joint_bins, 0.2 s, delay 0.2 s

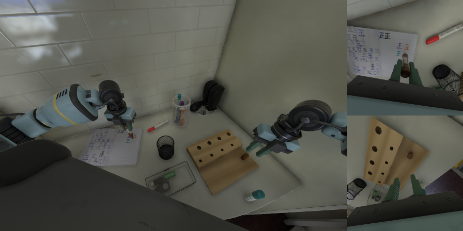R joints 124 47 -110 105 -77 70 -122, 473 -209 142, -10 18 -98, -9 -98 -17, 30. L joints 67 63 -46 117 -108 98 -121, 424 344 113, -1 0 -100, 25 -97 0, 19. Torso joints 417. Base. Head 19 48. Camera 183 25 572, 63 22 -74, 32 -95 0

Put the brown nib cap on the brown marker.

125 128 123 132 102 117 120 69 128 128 128 128 128 128 128 0 128 128 128 128 128 128
